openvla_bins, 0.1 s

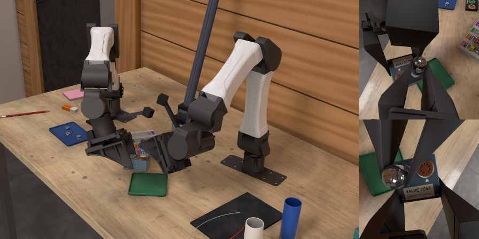R -124 112 1305, 30 95 10, -11 14 -98, 60. L -89 64 1305, -73 31 60, 60 -10 79, 21. Camera 1645, 3 -89 -45

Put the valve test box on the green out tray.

128 128 128 128 128 128 168 128 128 129 125 128 128 54
